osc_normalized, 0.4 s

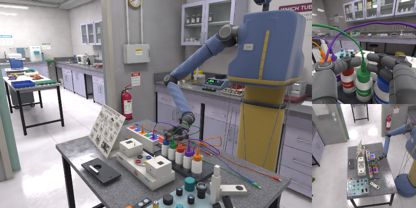R 779 -196 169, 95 29 -6, 29 -95 -9, 11, tips 0 -18 158, 15 15 160, -15 17 160. Base. Camera 1669 499 690, -71 -65 -27, -68 74 -1

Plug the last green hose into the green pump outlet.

[-0.064, -0.017, 0.015, 0.000, 0.000, 0.000, 0.81, 0.000, 0.006, 0.006, 0.000, -0.014, 0.004, 0.000, 0.000, 0.001, 0.000, 0.000, 0.000]
